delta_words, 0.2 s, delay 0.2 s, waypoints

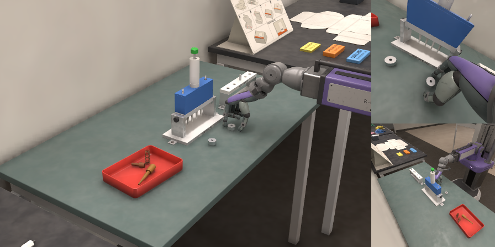R 156 808 1524, -14 97 -21, -82 0 57, 23, tips 15 18 122, 15 77 123, 6 36 87, -8 31 78, -18 32 70. Base. Camera 824, 0 47 89, 100 0 0

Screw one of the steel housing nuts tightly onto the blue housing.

R up 1 close 4t500506500i500499500m500500499r500500499l500500500 B500500500
